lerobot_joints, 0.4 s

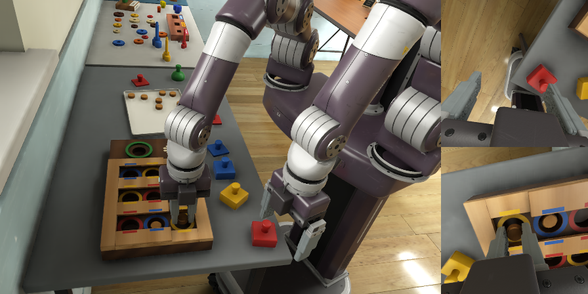R joints -27 47 13 81 0 39 -44, 475 26 57, -1 0 -100, 95 -32 -1, 23. L joints 0 7 29 119 0 25 0, 347 188 122, 0 0 -100, 0 -100 0, 94. Torso joints 637. Base. Camera 701 445 603, -46 -65 -60, -86 50 12
{"right_j1.pos": -27.3, "right_j2.pos": 46.7, "right_j3.pos": 12.9, "right_j4.pos": 81.4, "right_j5.pos": 0.2, "right_j6.pos": 39.5, "right_j7.pos": -44.2, "right_grip.pos": 24, "left_j1.pos": -0.3, "left_j2.pos": 7.2, "left_j3.pos": 28.5, "left_j4.pos": 119.5, "left_j5.pos": -0.2, "left_j6.pos": 24.8, "left_j7.pos": 0.4, "left_grip.pos": 100, "t1.pos": 637.5, "forward.pos": 0.0, "left.pos": 0.0, "turn_left.pos": 0.0}

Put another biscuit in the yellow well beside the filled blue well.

{"right_j1.pos": -27.3, "right_j2.pos": 47.7, "right_j3.pos": 13.3, "right_j4.pos": 81.0, "right_j5.pos": 0.2, "right_j6.pos": 38.2, "right_j7.pos": -44.4, "right_grip.pos": 35, "left_j1.pos": -0.3, "left_j2.pos": 7.3, "left_j3.pos": 28.5, "left_j4.pos": 119.4, "left_j5.pos": -0.1, "left_j6.pos": 24.8, "left_j7.pos": 0.4, "left_grip.pos": 100, "t1.pos": 637.5, "forward.pos": -0.1, "left.pos": -0.1, "turn_left.pos": 0.0}
